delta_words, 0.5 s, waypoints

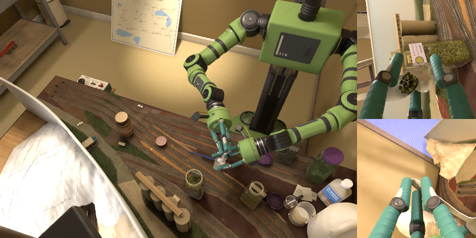R 105 767 382, 9 -5 -99, -87 48 -11, 15. L 92 901 405, -93 33 -16, 19 80 58, 41. Camera 1069, -5 83 55, 100 6 0

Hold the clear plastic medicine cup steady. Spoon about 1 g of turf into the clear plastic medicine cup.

R left 5 down 5 away 50 tipnear 24 tipright 2 close 3 L right 0 tipaway 0 close 2
